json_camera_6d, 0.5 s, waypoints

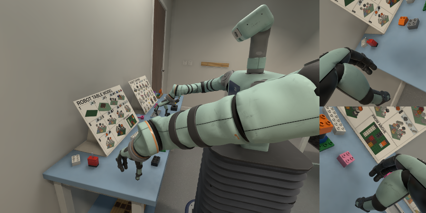R 11 56 1046, -5 95 32, -100 -5 0, 46, tips 13 10 104, 17 69 105, 3 68 105. L -91 204 462, -5 94 34, 79 25 -56, 46, tips 13 -10 104, 18 -68 105, 4 -69 105. Base. Camera 483, 5 -94 -33
{"right": {"position": [0.011, 0.056, 1.046], "rotation": [-0.014, 0.316, -0.949, -0.999, -0.053, -0.003], "gripper": 0.046, "thumb": [0.013, 0.010, 0.104], "index": [0.017, 0.069, 0.105], "middle": [0.003, 0.068, 0.105]}, "left": {"position": [-0.091, 0.204, 0.462], "rotation": [0.608, -0.243, 0.756, 0.792, 0.249, -0.558], "gripper": 0.046, "thumb": [0.013, -0.010, 0.104], "index": [0.018, -0.068, 0.105], "middle": [0.004, -0.069, 0.105]}, "base": [0.000, 0.000, 0.000]}

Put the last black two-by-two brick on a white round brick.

{"right": {"position": [0.072, 0.028, 1.217], "rotation": [0.114, 0.335, -0.935, -0.992, -0.004, -0.123], "gripper": 0.046, "thumb": [0.013, 0.010, 0.104], "index": [0.017, 0.069, 0.105], "middle": [0.003, 0.068, 0.105]}, "left": {"position": [-0.091, 0.204, 0.462], "rotation": [0.608, -0.243, 0.756, 0.792, 0.248, -0.558], "gripper": 0.046, "thumb": [0.013, -0.009, 0.104], "index": [0.018, -0.069, 0.105], "middle": [0.004, -0.069, 0.105]}, "base": [0.000, 0.000, 0.000]}
